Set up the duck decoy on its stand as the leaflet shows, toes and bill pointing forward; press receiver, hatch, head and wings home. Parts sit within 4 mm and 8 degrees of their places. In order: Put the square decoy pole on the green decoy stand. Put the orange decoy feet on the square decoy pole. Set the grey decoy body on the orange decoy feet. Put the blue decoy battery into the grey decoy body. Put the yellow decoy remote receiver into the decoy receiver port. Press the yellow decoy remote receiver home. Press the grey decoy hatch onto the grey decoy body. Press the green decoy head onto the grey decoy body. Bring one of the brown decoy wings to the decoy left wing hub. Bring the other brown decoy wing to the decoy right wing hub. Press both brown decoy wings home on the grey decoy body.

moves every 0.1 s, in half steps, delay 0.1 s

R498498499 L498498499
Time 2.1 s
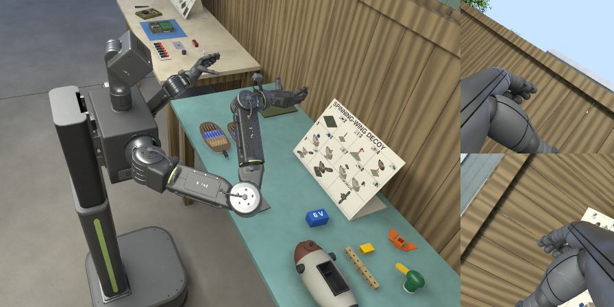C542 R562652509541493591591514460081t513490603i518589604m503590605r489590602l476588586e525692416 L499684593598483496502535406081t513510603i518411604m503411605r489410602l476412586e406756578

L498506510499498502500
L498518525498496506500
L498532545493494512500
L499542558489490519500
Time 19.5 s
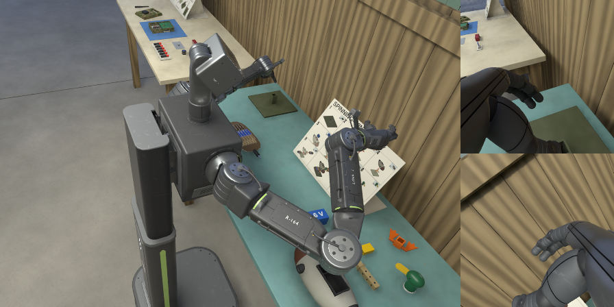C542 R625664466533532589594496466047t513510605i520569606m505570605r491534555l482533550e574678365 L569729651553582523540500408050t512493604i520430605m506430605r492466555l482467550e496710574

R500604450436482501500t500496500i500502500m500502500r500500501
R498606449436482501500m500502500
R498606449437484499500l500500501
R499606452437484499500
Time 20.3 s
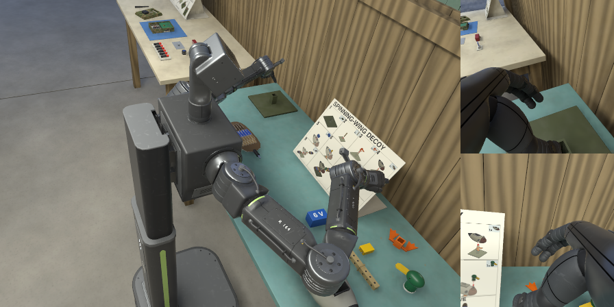C542 R625705447519587545598480498051t513508605i520571606m505571605r492534556l482533550e566679357 L569729651553582523540500408050t512493604i520430605m506430605r492466555l482467550e496709574

R499608456435484498500
R499606458435484498500
R498606460435484498500e521518522
R498602464435484500500e527522529
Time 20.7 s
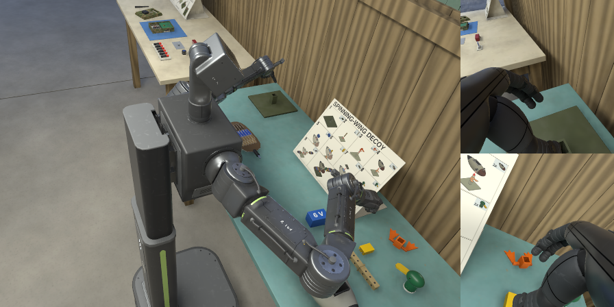C542 R625725438518598509597481516051t513508605i520571606m505571605r492534556l482533550e568683359 L569729651553582523540500408050t512493604i520430605m506430605r492466555l482467550e496709574

R500596465435484498500
R500590470437484499500
R499582471440484498500
R500576476446486498500
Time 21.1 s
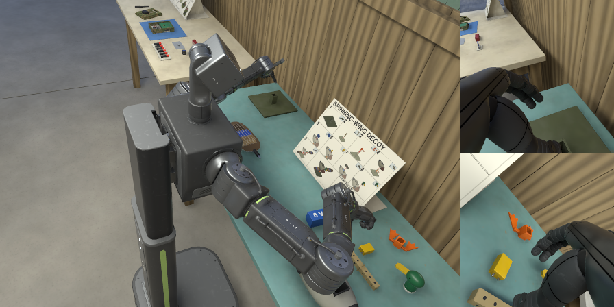C542 R626743431520594472594490532051t513508605i520571606m505571605r492534556l482533550e572688365 L569729651553582523540500408050t512493604i520430605m506430605r492466555l482467550e496710574

R501568478455488498500
R501556483468492499500
R500544485480496500500
R500528491
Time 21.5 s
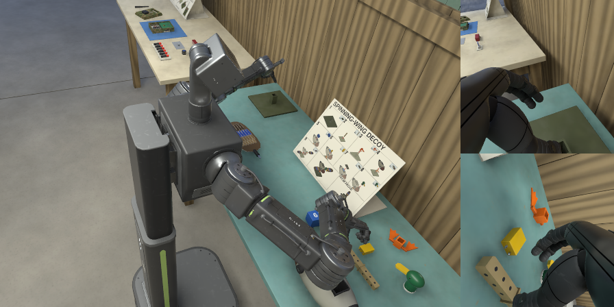C542 R626754426523583450592499540051t513508605i520571606m505571605r492534556l482533550e575693370 L569729651553582523540500408050t512493604i520430605m506430605r492466555l482467550e496710574

R498516495496500500500
R499504497
hold
hold
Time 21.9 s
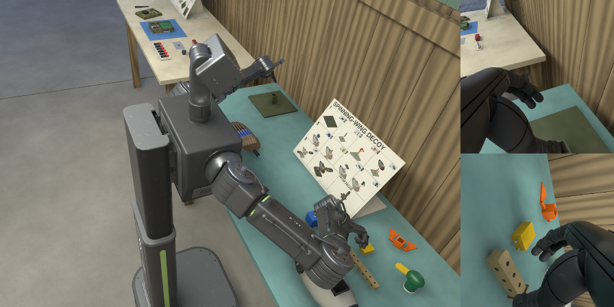C542 R626757425523582447591500540051t513508605i520571606m505571605r492534556l482533550e575694370 L569729651553582523540500408050t512493604i520430605m506430605r492466555l482467550e496710574

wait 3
R498498499
hold
hold
R502510490501498498500t500505500i500496500m500495500
R505522483503498499500
R506530476i500496500m500495500
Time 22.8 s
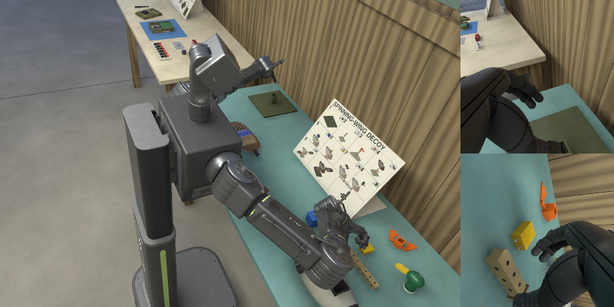C542 R627760424524582448591500541044t513511605i520568606m505567605r492534556l482533550e574694369 L569729651553582523540500408050t512493604i520430605m506430605r492466555l482467550e496710574

R507532475502498501500t500504500i500495500m500495500
R507528479t500504500i500495500m500495500
R505524483t500504500i500495500m500495500
R504518486t500505500i500494500m500495500
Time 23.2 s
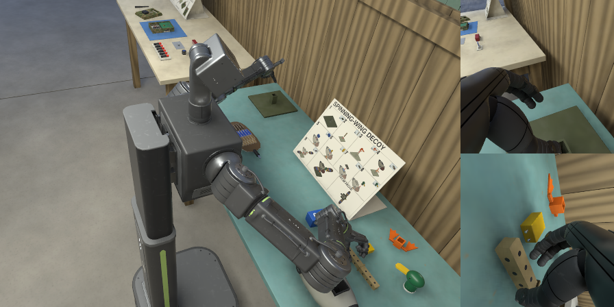C542 R628764420524582449591500542035t513515605i520563606m505562605r492534556l482533550e573695368 L569729651553582523540500408050t512493604i520430605m506430605r492466555l482467550e496710574

R503514488t500505500i500494500m500495500
Rt500505500i500494500m500495500
Rt500505500i500494500m500495500
Rt500505500i500494500m500495500
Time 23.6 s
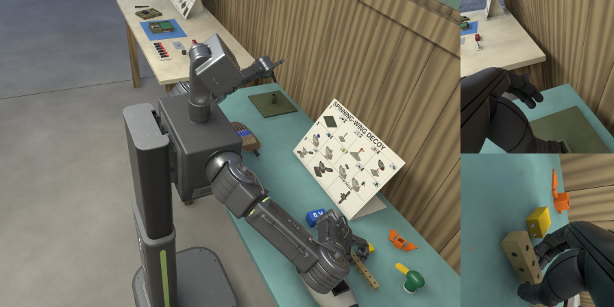C542 R629766419524582449591500542023t513521605i520555606m505556605r492534556l482533550e573696368 L569729651553582523540500408050t512493604i520430605m506430605r492466555l482467550e496710574

Rt500505500i500494500m500495500
Rt499505500i500494500m500495500
Rt500502499i500498499m500499499
Rt501510497i499495498m500497498r500500499l500500499
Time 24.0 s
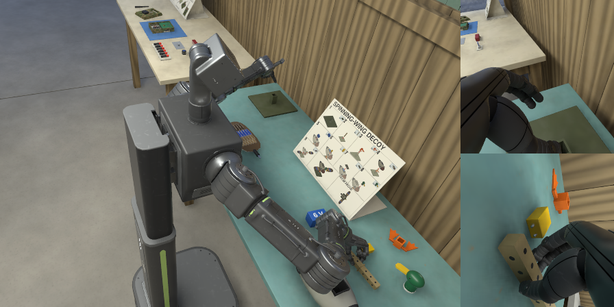C542 R629766419524582449591500542017t513523605i520551606m505552606r492534556l482533550e573696368 L569729651553582523540500408050t512493604i520430605m506430605r492466555l482467550e496710574

Rt502518494i499492497m500494497r500500497l500500498
Rt502523492i498489496m499491496
Rl501500498
Ri498488496m499490496r500500498l501500498
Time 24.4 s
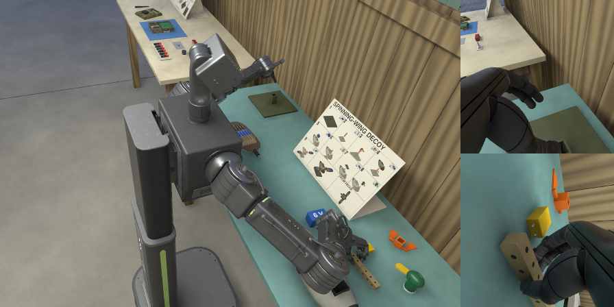C542 R629766419524582449591500542014t513525604i520551606m505552605r492534553l482533548e572696368 L569729651553582523540500408050t512493604i520430605m506430605r492466555l482467550e496710574

R498496499r500500498
R498476499r500500498l500500498e503484497
R500452500503500499500
R506424501504502500500m500491496r500500498l500500498
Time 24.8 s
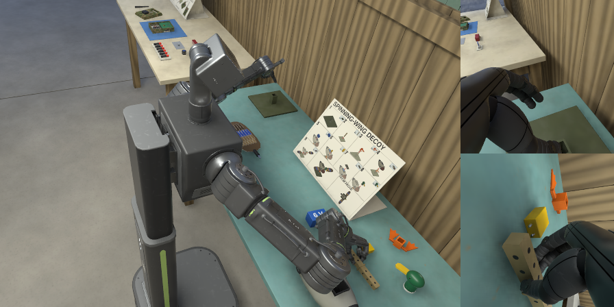C542 R629763419524583449591499542014t513525605i520551606m505552605r492533551l482533546e573694367 L569729651553582523540500408050t512493604i520430605m506430605r492466555l482467550e496710574

R511404500508504501500
R522390501515506500500
R532382501522510501500t503521492r500501498l500501498
R545380502530512502500
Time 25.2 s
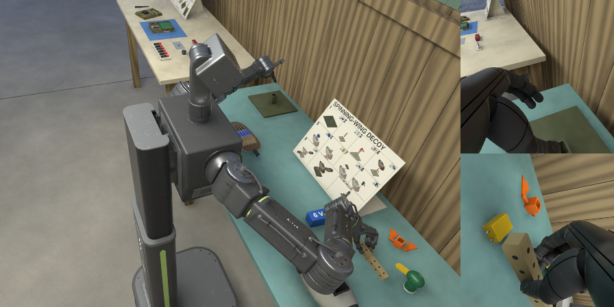C542 R633744420522587456592496538014t513525604i520551606m505552605r492534549l482533545e571687363 L569729651553582523540500408050t512493604i520430605m506430605r492466555l482467550e496710574

R555382504534514502500
R560386507537516501500
R565390511537516501500r500501499l500501499e516472513
R567392516539516502500e522472520
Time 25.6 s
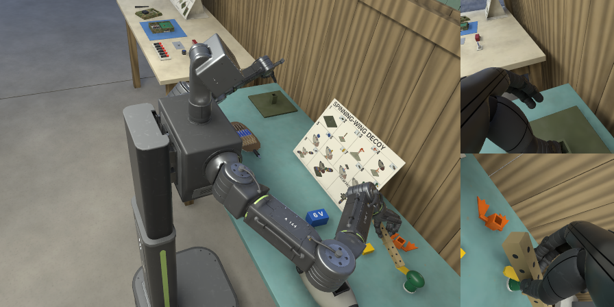C542 R643724422517595474596490528014t513525604i520551606m505552605r492534548l482534543e572681363 L569729651553582523540500408050t512493604i520430605m506430605r492466555l482467550e496710574

R570394520539516500500
R569396526539516500500
R567400531539516500500r499501499
R564404539539516500500
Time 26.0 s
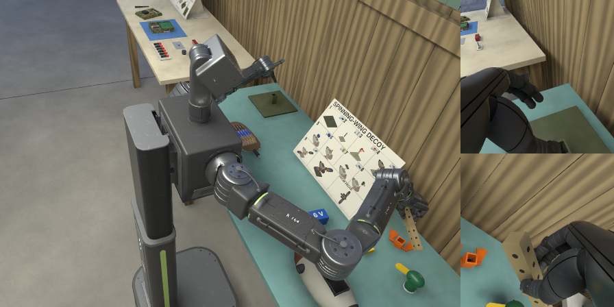C542 R658703428514599500598486513014t513525604i520551606m505552605r492536547l482535542e577677369 L569729651553582523540500408050t512493604i520430605m506430605r492466555l482467550e496710574

R560408548539516500500
R552412555539518500500
R545418563539518500500
R535424570539518500500
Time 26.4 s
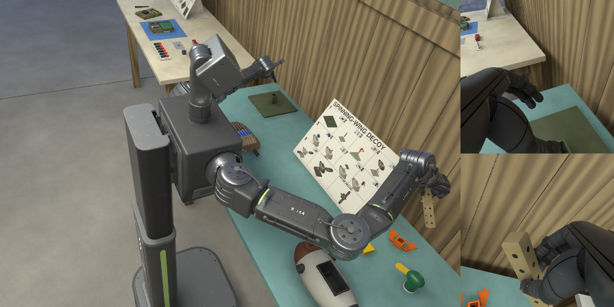C542 R667689438514597520599486501014t513525604i520551606m505552605r491536547l482535542e584674380 L569729651553582523540500408050t512493604i520430605m506430605r492466555l482467550e496710574

R528430576539518500500
R521438583539518500500e524482565
R513442586539518500500e519484561
R507450590539518500500e518486560
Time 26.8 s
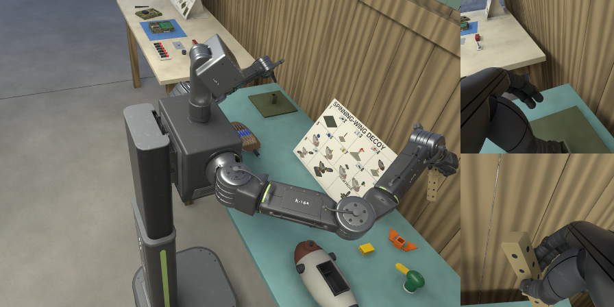C542 R672677453516589542598488487014t513525604i520551606m505552605r491536547l482535542e588671391 L569729651553582523540500408050t512493604i520430605m506430605r492466555l482467550e495710574

R501456592541516500500
R498464591541516500500
R496472590541516500500
R496482585539518500500
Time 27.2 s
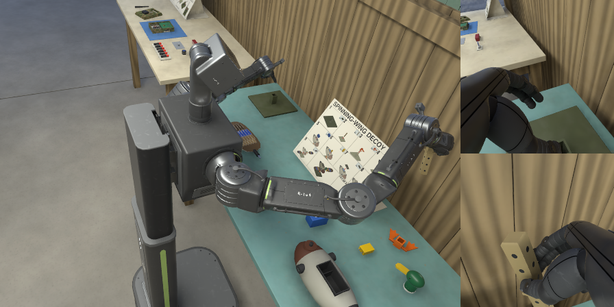C542 R672670471521576561596494474014t513525604i520551606m505552605r491536547l482535542e590670401 L569729651553582523540500408050t512493604i520430605m506430605r492466555l482467550e495710574

R495488581537516501500
R500498574532514501500
R505506570528512501500
R508510558520508500500
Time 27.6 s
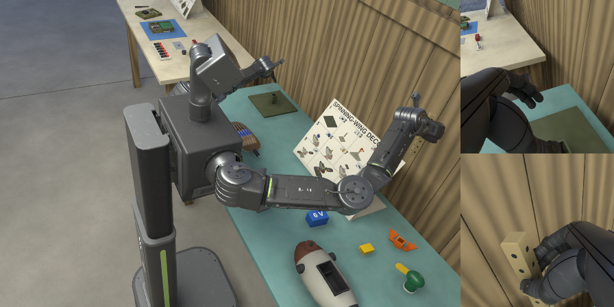C542 R673669485526562573594502465014t513525604i520551606m505552605r491536547l482535542e592672410 L569729651553582523540500408050t512493604i520430605m506430605r492466555l482467550e495710574

R510514543513504499500
R508510523
hold
hold
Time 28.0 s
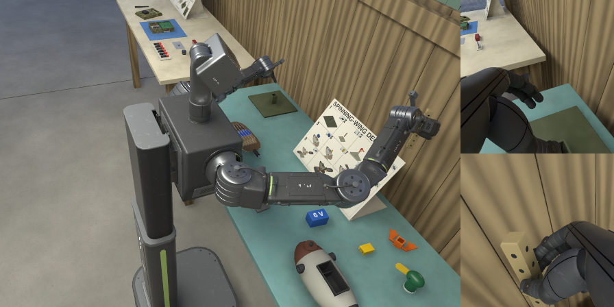C542 R675671492528558576593504463014t513525604i520551606m505552605r491536547l482535542e592674415 L569729651553582523540500408050t512493604i520430605m506430605r492466555l482467550e495710574

R497498497
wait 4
R496498494
hold
hold
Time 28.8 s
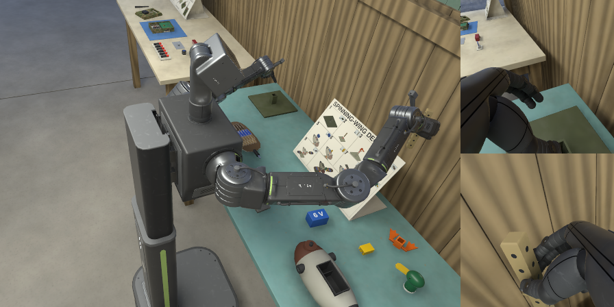C542 R675671492528558576593504463014t513525604i520551606m505552605r491536547l482535542e592674415 L569729651553582523540500408050t512493604i520430605m506430605r492466555l482467550e495710574

hold
hold
B501502506
Rt503520493i498487495 B502505516
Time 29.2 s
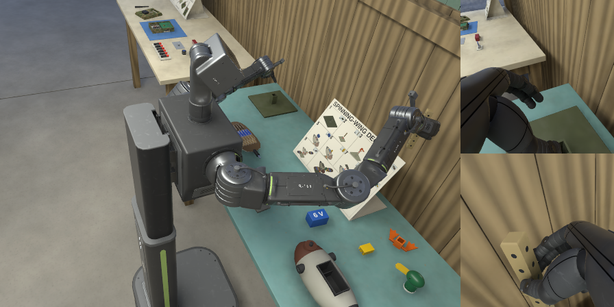C542 R674671493527558577593504464014t513525604i520551606m505552605r491536547l482535542e592674416 L568729652553582523540500408050t512493604i520430605m506430605r492466555l482467550e495710575

B503508527
B504512538
B506515547
B507518556
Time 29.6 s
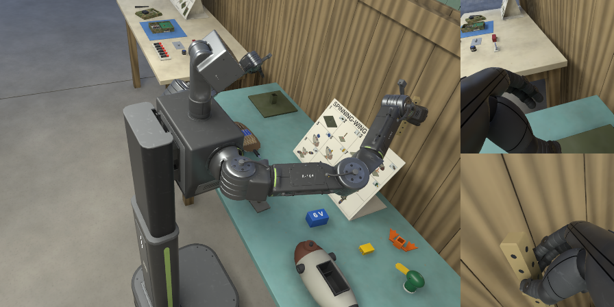C542 R669671519519558579597504474014t513525604i521551606m505552605r491536547l482535542e595674434 L546729666550582529550500413050t512493604i520430605m506430605r492466555l482467550e481710581

B507520563
B507522569
B507524574
R494496498 B508525577
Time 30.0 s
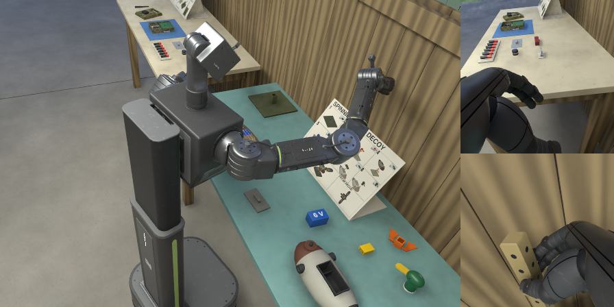C542 R650671568502558581600504495014t513525604i521551606m505552605r491536547l482535542e595674469 L499729686543582539567500426050t512493604i520430605m506430605r492466555l482467550e453710589

B508524577
B508524576
B508524574
B507522570
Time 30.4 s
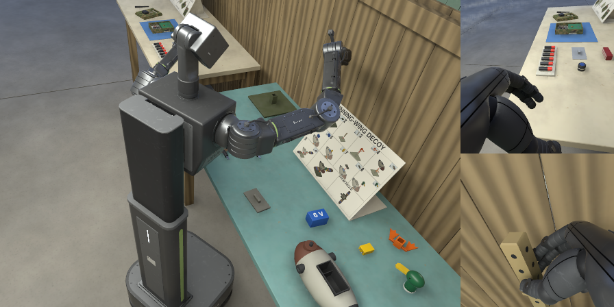C542 R617671616483558580598504518014t513525604i521551606m505552605r491536547l482535542e587674507 L443729696533582547582500443050t512493604i520430605m506430605r492466555l482467550e421710591

B507520564
B506518557
B505515548
B504512538
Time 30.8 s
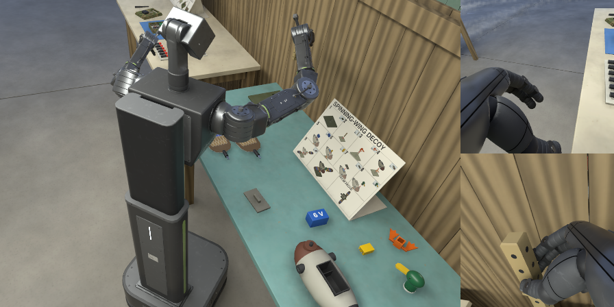C542 R584671647469558575593504535014t513525604i521551606m505552605r491536547l482535542e575674534 L399730694524582552591500459050t512493604i520430605m506430605r492466555l482467550e397710587

B504509528
B503506518
hold
hold
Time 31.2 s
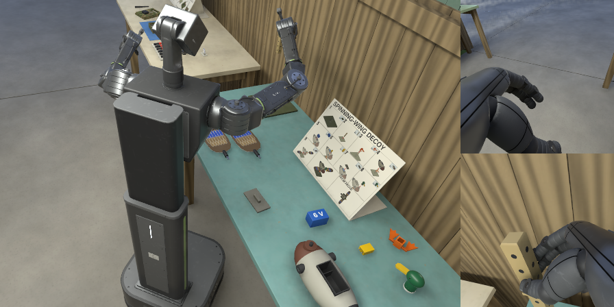C542 R573671656465558573591504541014t513525604i521551606m505552605r491536547l482535542e570674543 L385730692521582554593500464050t512493604i520430605m506430605r492466555l482467550e389710585

hold
hold
hold
hold
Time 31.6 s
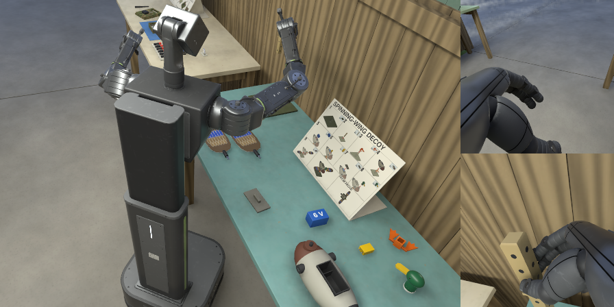C542 R573671655465558573591504541014t513525604i521551606m505552605r491536547l482535542e570674543 L386729692521582554593500464050t512493604i520430605m506430605r492466555l482467550e389710585

hold
hold
R502502494
R502518494
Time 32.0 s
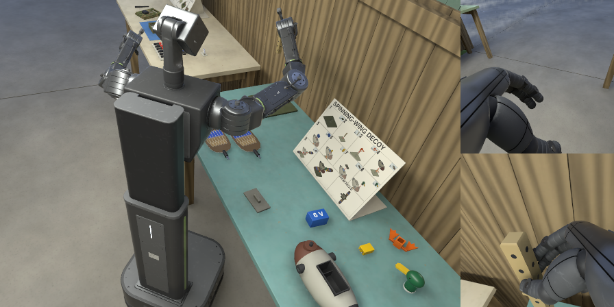C542 R573671656465558573591504541014t513525604i521551606m505552605r491536547l482535542e570674543 L386729692521582554593500464050t512493604i520430605m506430605r492466555l482467550e389710585

R502540494
R505564493
R508582492
R510598491500502500500
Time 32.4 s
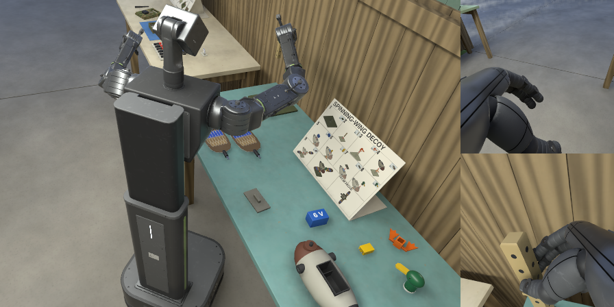C542 R574681655465558573591504541014t513525604i521551606m505552605r491536547l482535542e572680541 L385729692521582554593500464050t512493604i520430605m506430605r492466555l482467550e389710585

R511608490e507552483
R509612489e505552485
R509614489500502500500e501550487
R506612492
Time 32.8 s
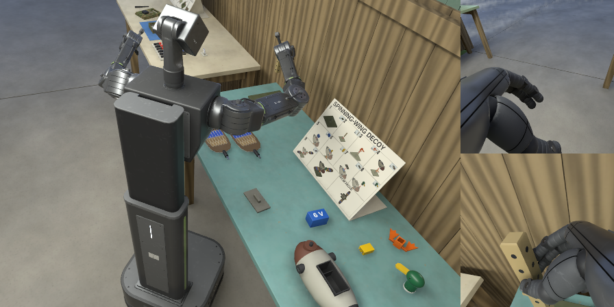C542 R576702654466558574592504540014t513525604i521551606m505552605r491536547l482535542e573690537 L386729692521582554593500464050t512493604i520430605m506430605r492466555l482467550e389710585

R506604492
R505592493
R503580493499502502500
R502560494
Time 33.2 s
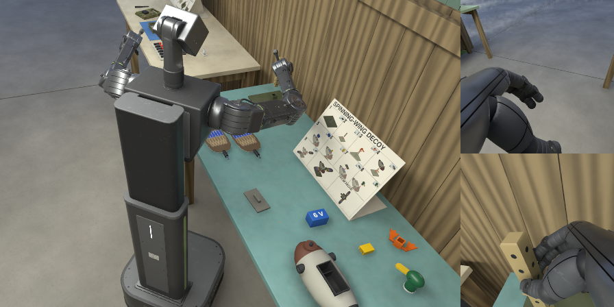C542 R577720653466558574592504539014t513525604i521551606m505552605r491536547l482535542e572698536 L386729692521582554593500464050t512493604i520430605m506430605r492466555l482467550e389710585

R502542496
R502526496
R499512497
R499504497t503520493i497486494
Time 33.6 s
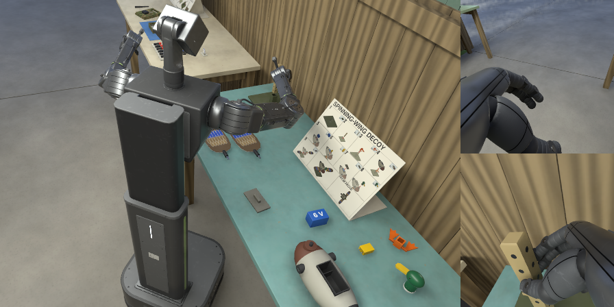C542 R577726653466558574592504539014t513525604i521551606m505552605r491536547l482535542e571701535 L386729692521582554593500464050t512493604i520430605m506430605r492466555l482467550e389710585

hold
hold
hold
R500500496503500499500
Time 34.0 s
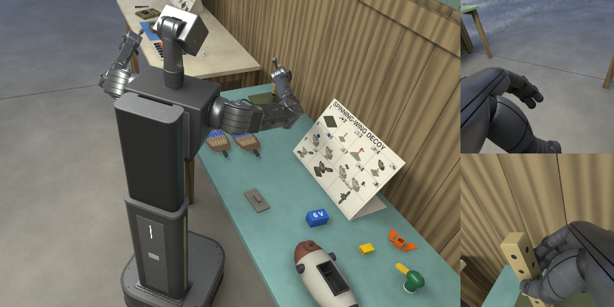C542 R577726653466558574592504538014t513525604i520550605m505551605r491536547l482535542e571701536 L386729692521582554593500464050t512493604i520430605m506430605r492466555l482467550e389710585

R501504494503502497500
R501508494
R500510496501502498500
R499512497
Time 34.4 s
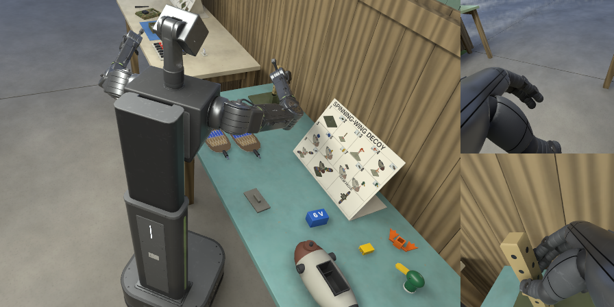C542 R577728653468558575593503538014t513525604i520550605m505551605r491536547l482535542e570702535 L386729692521582554593500464050t512493604i520430605m506430605r492466555l482467550e389710585

R499512497e496500505
R500512496e498498506
R500510496
R500510496
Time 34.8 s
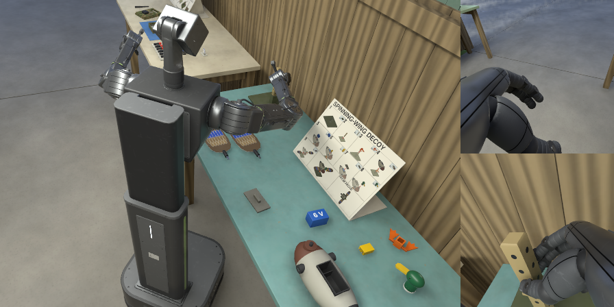C542 R577730653468558575593503537014t513525604i520550605m505551605r491536547l482535542e570702535 L386729692521582554593500464050t512493604i520430605m506430605r492466555l482467550e389710585

R499512497
R499512497
R499510497
R500510496
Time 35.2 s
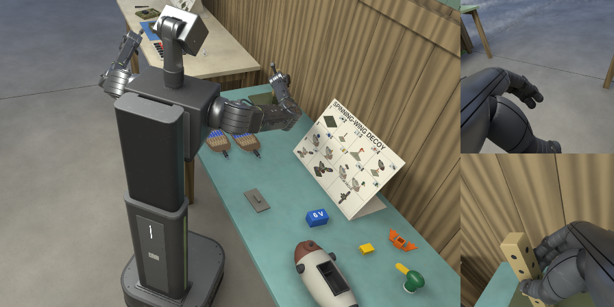C542 R577733653468558575593503537014t513524604i520550605m505551605r491536547l482535542e569704535 L386729692521582554593500464050t512493604i520430605m506430605r492466555l482467550e389710585

R502510496
R502510496
R499510497
R499512497
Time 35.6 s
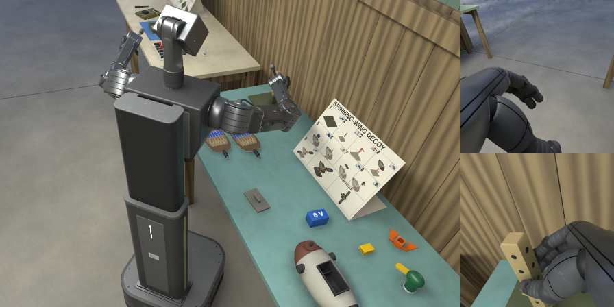C542 R577735653468558575593503537014t513524604i520550605m505551605r491536547l482535542e569704535 L386729692521582554593500464050t512493604i520430605m506430605r492466555l482467550e389710585

R500512496
R500512496
R500512496
R499510497
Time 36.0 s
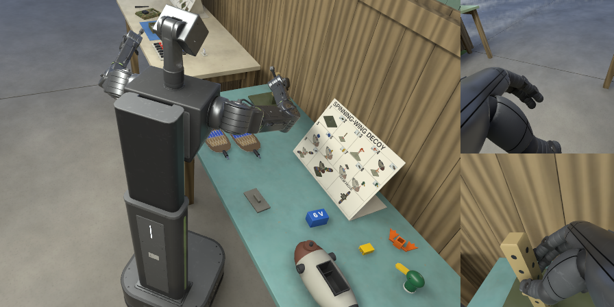C542 R577738653468558575593502537014t513524604i520550605m505551605r491536547l482535542e568706535 L386729692521582554593500464050t512493604i520430605m506430605r492466555l482467550e389710585

R501510498
R501510498
R499510497
R500510496
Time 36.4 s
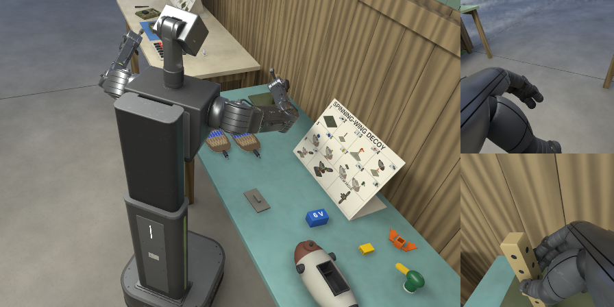C542 R577740653468558575593503537014t513524604i520550605m505551605r491536547l482535542e567707536 L386729692521582554593500464050t512493604i520430605m506430605r492466555l482467550e389710585

R500512496
hold
R500504496
hold
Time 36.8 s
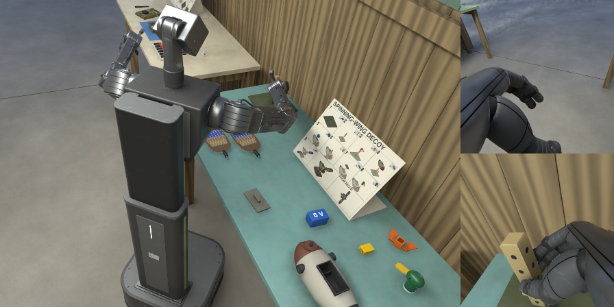C542 R577742653468558575593502537014t513524604i520550605m505551605r491536547l482535542e567707536 L386729692521582554593500464050t512493604i520430605m506430605r492466555l482467550e389710585

hold
R501498498
hold
hold
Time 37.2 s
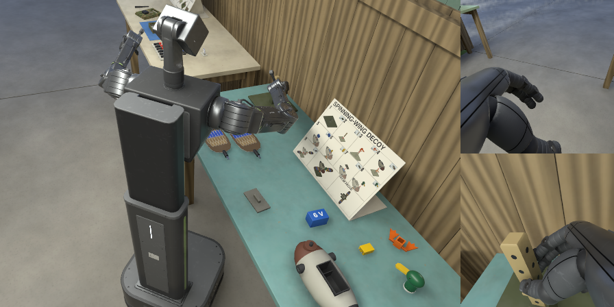C542 R577742653468558575593503537014t513524604i520550605m505551605r491536547l482535542e566707536 L386729692521582554593500464050t512493604i520430605m506430605r492466555l482467550e389710585

hold
R500500496t502511497i499493498m500496498
Rt500501500i500499500m500499500
Rt500499500i500501500m500501500
R499500497t500499500i500502500m500502500
Rt500499500i500502500m500502500
R501498494t500498500i500503500m500503500
R506486481t500493500i500509500m500508500r500499503l500499503
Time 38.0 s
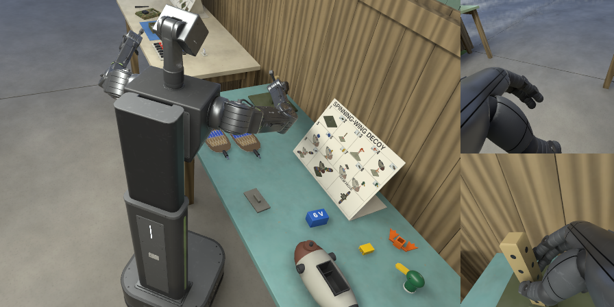C542 R577742653468558575593503537019t513522605i520553606m506554605r491536547l482535542e566708536 L385729692521582554593500464050t512493604i520430605m506430605r492466555l482467550e389710585

R513470464t500495500
R521456446r500498506l501498505
R525448437r500499503l500499502e554480445
R520440448e546472455
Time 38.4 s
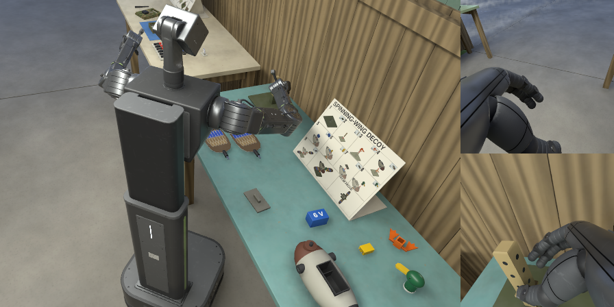C542 R579737647469558575593502537032t513517605i520562606m506561605r491534551l482533546e574706527 L385729692521582554593500464050t512493604i520430605m506430605r492466555l482467550e389710585

R514436469r500500502l500500501e533468475
R504440491
R497454503
R496472505r500500502l501500501
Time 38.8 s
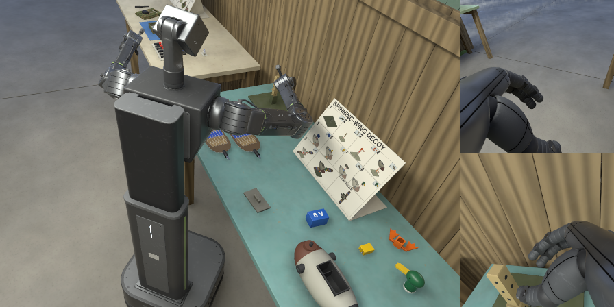C542 R582726642468558575593503537033t513517605i520562606m506562605r491534553l482533548e579701524 L386729692521582554593500464050t512493604i520430605m506430605r492466555l482467550e389710585

R497486503l501500501
Rt499500500l500500501
Rr500500501l500500502
hold
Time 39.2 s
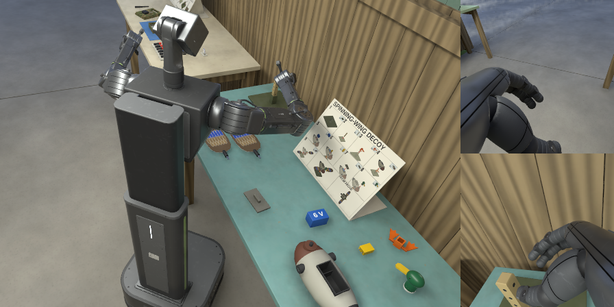C542 R581724643468558575593503537033t512517605i520562606m506562605r491534555l482533550e579701525 L386729692521582554593500464050t512493604i520430605m506430605r492466555l482467550e389710585

hold
R499490497e498492504 L501490498e506490502
R500478496e498478504 L501476498e506476502
R500462496e498462504 L500460496e504460502
R502448496e498452504 L500446496e503450503
